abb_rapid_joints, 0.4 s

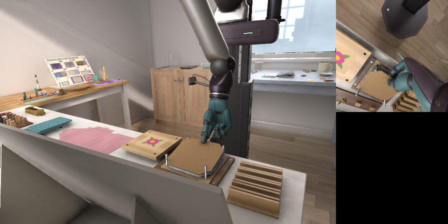R joints 15 77 21 119 27 -38 150, 434 18 46, 83 -10 -54, -53 11 -84, 1, tips 14 39 124, 24 54 127, 6 55 126, -10 43 56, -22 42 51. Torso joints 858. Base. Camera 974 199 331, -83 -46 -31, -46 88 -6
MoveAbsJ [15.1,76.7,20.6,118.7,26.7,-38.5,150.4], vmax, fine, tool0;
g_MoveTo 0.6;
Set_thumb [14.3,39.3,124.0];
Set_index [23.7,54.5,126.8];
Set_middle [6.1,55.1,125.8];
Set_ring [-9.9,43.1,56.1];
Set_little [-21.8,41.8,51.2];
Set_torso [857.8];
Set_base [0.0,0.0,0.0];

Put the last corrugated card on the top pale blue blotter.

MoveAbsJ [15.1,76.6,20.6,118.7,26.8,-38.3,150.4], vmax, fine, tool0;
g_MoveTo 9.4;
Set_thumb [14.3,35.2,123.0];
Set_index [23.6,58.7,125.6];
Set_middle [6.1,59.2,124.7];
Set_ring [-9.9,43.2,57.6];
Set_little [-21.1,40.9,51.9];
Set_base [0.0,0.2,0.0];
